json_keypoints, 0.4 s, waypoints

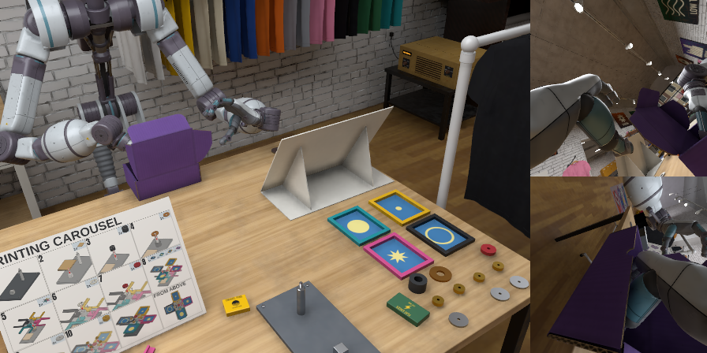R 650 -35 21, 63 -2 -78, 9 99 5, 86, tips 18 5 153, 27 111 154, 6 111 154. L 718 166 202, 40 -89 -21, 14 29 -95, 95, tips 22 0 153, 30 -115 155, 6 -115 155. Base. Camera 2092 -444 907, -74 43 -52, 52 85 -4
{"right": {"points": [574.8, -32.9, 114.2, 645.6, -87.3, 18.2, 654.8, 17.8, 23.6], "thumb": [17.6, 5.1, 152.6], "index": [26.8, 111.0, 153.7], "middle": [6.0, 111.1, 154.4]}, "left": {"points": [669.8, 273.0, 227.0, 725.6, 182.5, 147.2, 709.6, 149.5, 255.8], "thumb": [21.8, -0.3, 152.9], "index": [29.9, -115.5, 154.7], "middle": [5.7, -115.4, 154.5]}, "base": [0.0, 0.0, 0.000]}

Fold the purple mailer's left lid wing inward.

{"right": {"points": [578.7, -33.5, 101.5, 648.0, -88.4, 4.7, 656.8, 16.7, 9.0], "thumb": [30.3, 6.2, 153.7], "index": [35.9, 110.2, 155.1], "middle": [5.9, 110.2, 154.6]}, "left": {"points": [671.3, 267.1, 227.8, 727.3, 177.0, 146.5, 711.0, 143.1, 258.0], "thumb": [21.8, 1.7, 152.9], "index": [29.9, -117.5, 154.7], "middle": [5.7, -118.4, 154.5]}, "base": [0.1, -0.1, -0.001]}
